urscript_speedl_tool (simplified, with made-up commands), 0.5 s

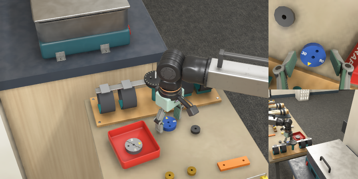R 86 958 883, 0 100 0, -73 0 -68, 70. Camera 975, -1 68 73, 100 2 0

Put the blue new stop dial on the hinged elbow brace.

speedl(in_tool([0.000, 0.000, 0.000, 0.00, 0.00, 0.00]), a=5)
rq_move(142)
